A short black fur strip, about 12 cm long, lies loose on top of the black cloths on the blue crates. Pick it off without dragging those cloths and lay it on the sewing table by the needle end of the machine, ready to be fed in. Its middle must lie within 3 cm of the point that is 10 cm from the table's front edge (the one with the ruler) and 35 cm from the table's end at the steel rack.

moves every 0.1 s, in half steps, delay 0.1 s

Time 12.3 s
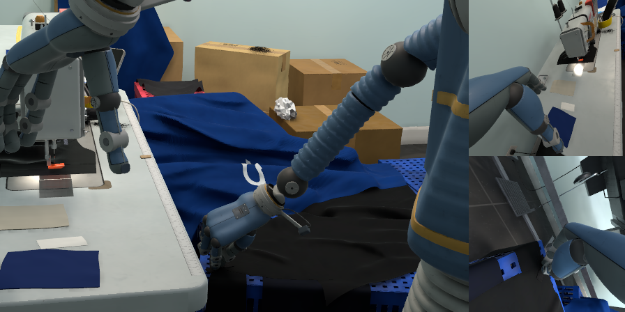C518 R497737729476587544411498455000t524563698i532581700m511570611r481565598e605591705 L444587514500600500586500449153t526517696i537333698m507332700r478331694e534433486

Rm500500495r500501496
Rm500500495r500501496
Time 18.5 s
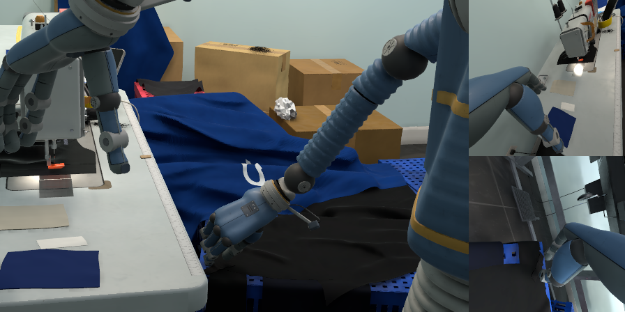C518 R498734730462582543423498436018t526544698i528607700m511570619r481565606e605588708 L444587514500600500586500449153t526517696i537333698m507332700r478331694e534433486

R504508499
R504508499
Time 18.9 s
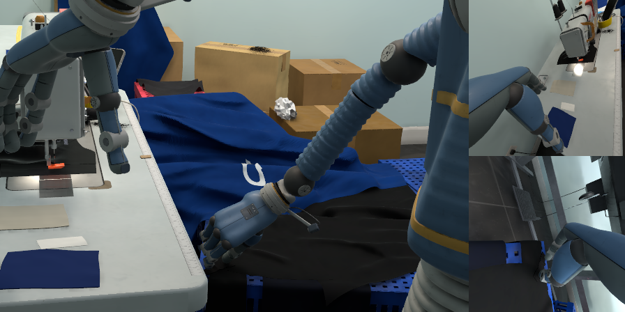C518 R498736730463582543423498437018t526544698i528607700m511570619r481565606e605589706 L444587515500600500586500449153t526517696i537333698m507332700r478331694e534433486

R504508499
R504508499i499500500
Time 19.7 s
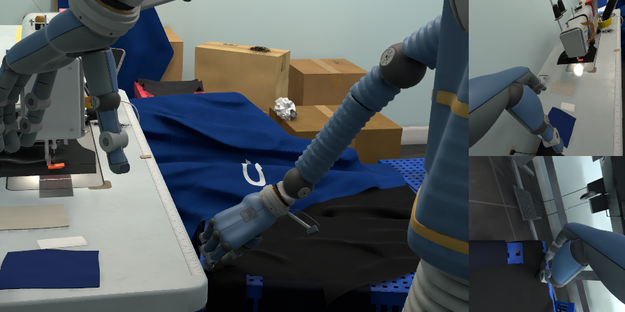C518 R498737730463582544423499437018t526544698i528606700m511570619r481565606e604591703 L444587515500600500586500449153t526517696i537333698m507332700r478331694e534433486

hold
R506498498
R506500498
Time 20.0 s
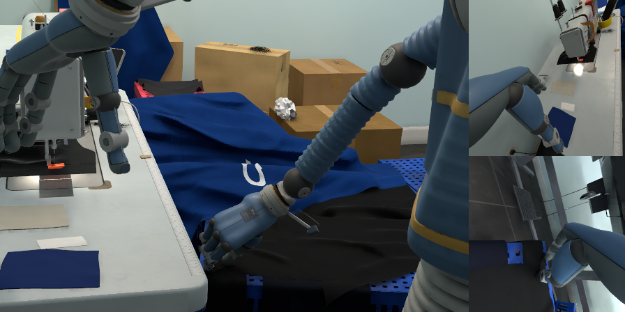C518 R498737730463582543423498437018t526544698i528606700m511570619r481565606e604591703 L444587514500600500586500449153t526517696i537333698m507332700r478331694e534433486

hold
R505500496t502499500
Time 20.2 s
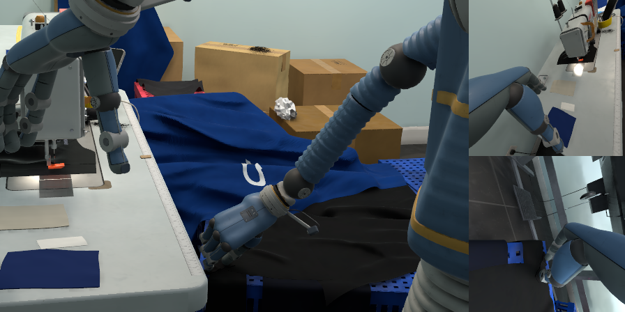C518 R498737730463582543423498437018t526545698i528606700m511570619r481565606e604591703 L444587514500600500586500449153t526517696i537333698m507332700r478331694e534433486

hold
hold
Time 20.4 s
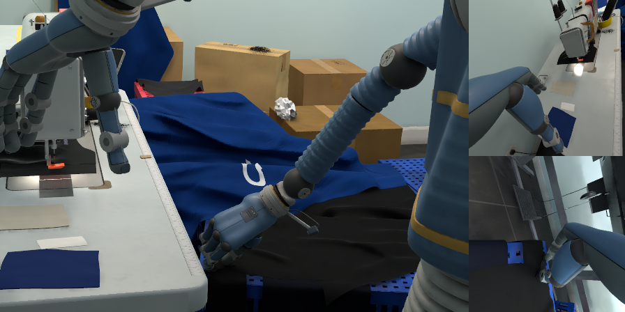C518 R498737730463582544423499437018t526544698i528606700m511570619r481565606e604591703 L444587514500600500586500449153t526517696i537333698m507332700r478331694e534433486

Rt502501500i500496500
Rt501504500i500494500
R506498498i501494500
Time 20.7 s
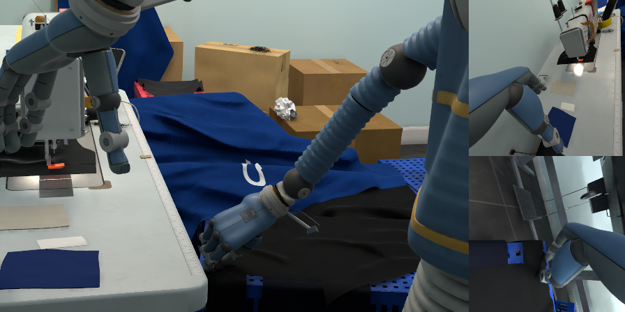C518 R498737730463582544423499437018t526544698i528605700m511570619r481565606e604592703 L444587514500600500586500449153t526517696i537333698m507332700r478331694e534433486

Ri501493500
Rt501504500i501493499
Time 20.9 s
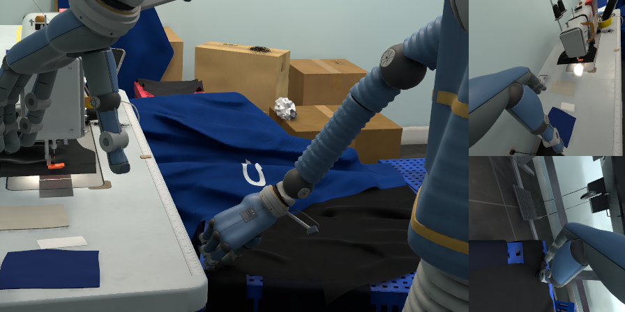C518 R498737730463582544423499437014t525546698i528602700m511570619r481565606e604592703 L444587515500600500586500449153t526517696i537333698m507332700r478331694e534433486

Rt501504500i501493499
Rt501504500i501493500
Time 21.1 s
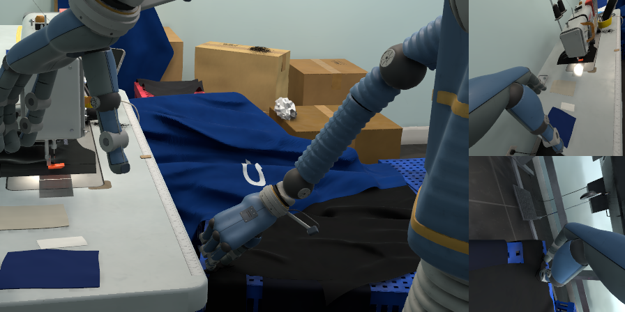C518 R498737730463582544423498437011t525547698i529597700m511570619r481565606e604592703 L444587515500600500586500449153t526517696i537333698m507332700r478331694e534433486

Rt501505500
Rt501505500i500495500
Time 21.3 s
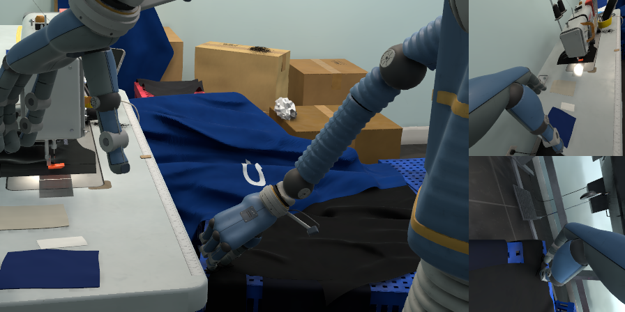C518 R498737730463582544423498437007t525549698i529594701m511570619r481565606e604592703 L444587514500600500586500449153t526517696i537333698m507332700r478331694e534433486

Rt501505500i501493499
Rt501505500i501492499
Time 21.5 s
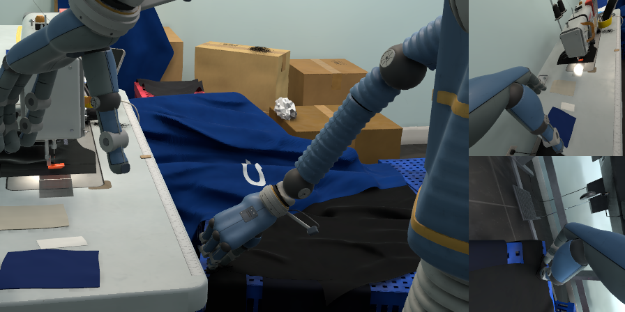C518 R498737730462582543423498437005t525551698i529593701m511570619r481565606e604592703 L444587514500600500586500449153t526517696i537333698m507332700r478331694e534433486

Rt501505500
Rt501506500i501494500
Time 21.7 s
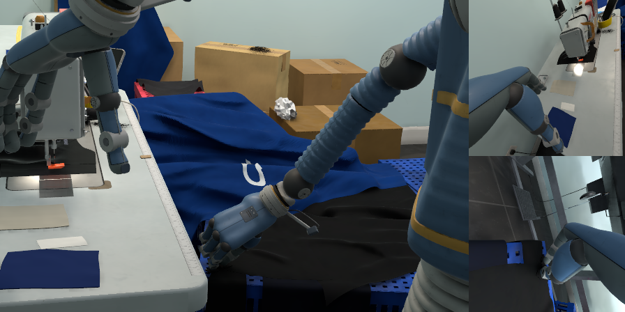C518 R498737730462582543423498437001t526553698i530590701m511570619r481565606e604592703 L444587514500600500586500449153t526517696i537333698m507332700r478331694e534433486

R508500497t501506500i501494499
Rt501506500i501493499
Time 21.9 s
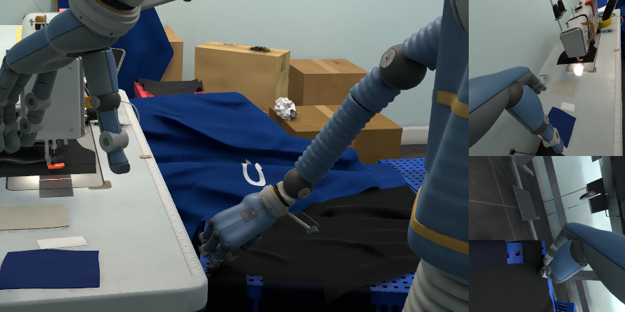C518 R498737730462582543423498437000t526556698i530588701m511570619r481565606e604592703 L444587514500600500586500449153t526517696i537333698m507332700r478331694e534433486

Rt501506500
Rt501506498i501494498
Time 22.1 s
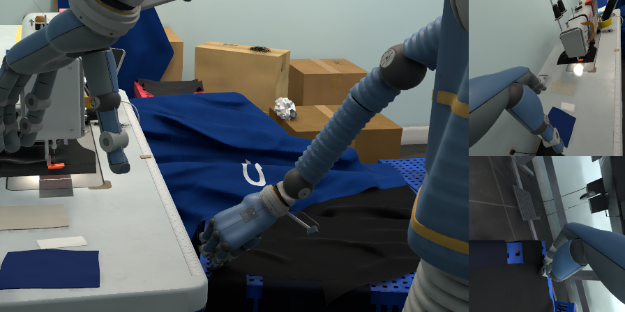C518 R498737730462582543423498437000t526557699i530584701m511570619r481565606e604592702 L444587514500600500586500449153t526517696i537333698m507332700r478331694e534433486

Rt502511496i502488496m500500496r500500496
Rt502515495i503483494m500499495r500500495
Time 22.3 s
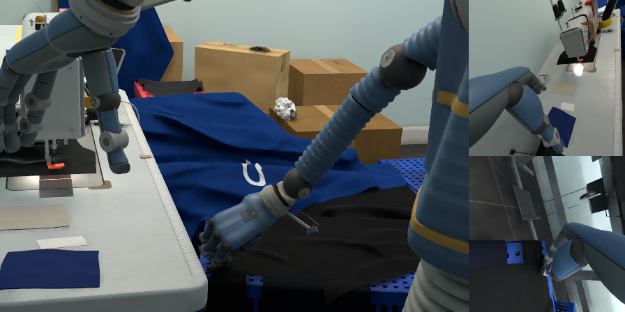C518 R498737730462582543423498437000t526559699i530586701m511570619r481565606e604592703 L444587514500600500586500449153t526517696i537333698m507332700r478331694e534433486

Rt502516495i503482494m500499495
Rm500500495r500500495
